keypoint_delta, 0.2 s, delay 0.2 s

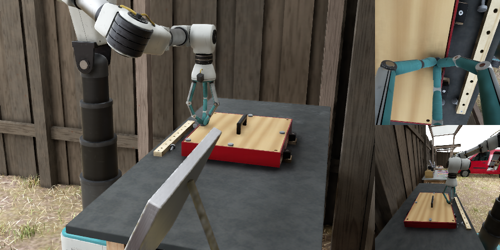R 56 447 1483, 0 100 0, -77 0 64, 2, tips 0 -9 199, 5 3 196, -8 4 199. Base. Camera 521, 0 30 96, 100 0 0

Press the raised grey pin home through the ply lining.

R500501500495500502502500497t500507498i495496499m510495496 B500500500
